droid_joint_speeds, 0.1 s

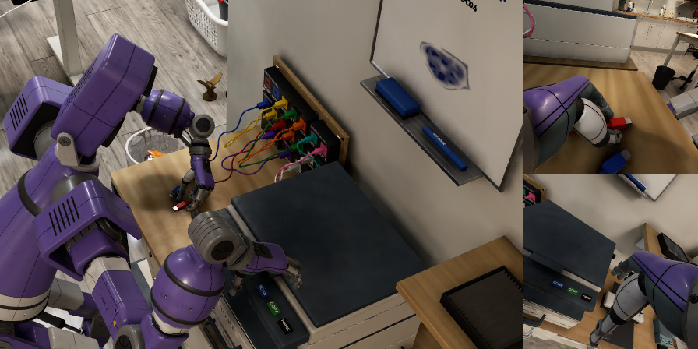R joints 63 87 30 99 -89 115 -172, 340 -481 459, 0 0 -100, 100 0 0, 96, tips 15 -12 123, 21 106 124, 4 106 125, -13 107 122. L joints 83 52 -77 83 124 -72 -46, 391 160 14, -62 -18 -76, -28 96 0, 14, tips 16 -26 124, 15 -68 125, 6 -43 74, -10 -40 66. Torso joints 363. Base. Camera -61 -1308 1675, 30 64 -71, 92 -38 4

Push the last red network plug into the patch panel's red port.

[0.00, 0.00, 0.00, 0.00, 0.00, 0.00, 0.00, 0.00, 0.000, 0.000, 0.000, 0.000, 0.000, 0.000, 0.000, 0.000, 0.000, 0.000, 0.000, 0.000, 0.00, 0.00, 0.00, 0.00, 0.00, 0.00, 0.00, 0.89, 0.002, -0.021, -0.001, 0.001, 0.020, 0.000, 0.000, 0.000, 0.000, 0.000, 0.000, 0.000, 0.000, 0.000, 0.000, 0.00]
